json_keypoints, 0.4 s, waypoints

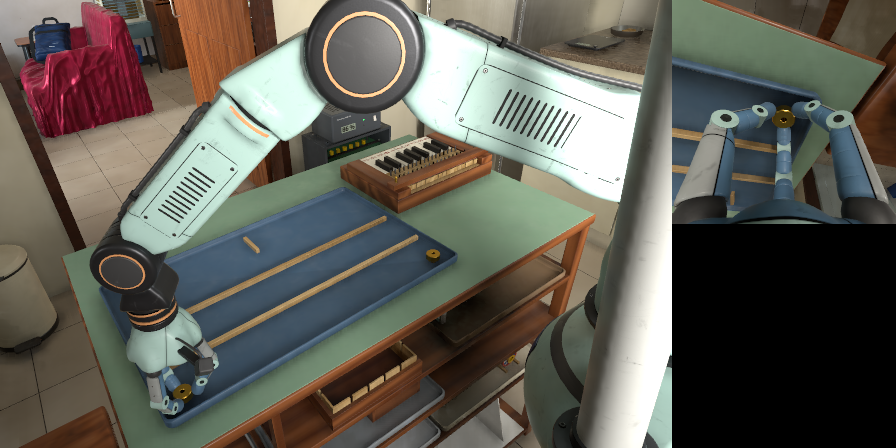R 352 494 846, 0 0 -100, 24 97 0, 24, tips 0 -19 147, 17 9 147, -18 10 147. Base. Camera -159 542 1415, 70 -46 -55, -57 -82 -5
{"arm": {"points": [352.0, 493.6, 966.2, 346.8, 472.5, 846.2, 357.4, 514.8, 846.2], "thumb": [0.0, -19.5, 146.7], "index": [16.7, 9.4, 146.9], "middle": [-18.1, 10.2, 146.7]}, "base": [0.0, 0.0, 0.000]}

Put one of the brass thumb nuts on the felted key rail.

{"arm": {"points": [352.4, 492.2, 985.3, 349.4, 479.5, 865.3, 355.8, 505.0, 865.4], "thumb": [0.0, -1.5, 137.7], "index": [-5.3, -2.6, 132.9], "middle": [2.9, -1.8, 133.7]}, "base": [0.0, -0.1, 0.000]}
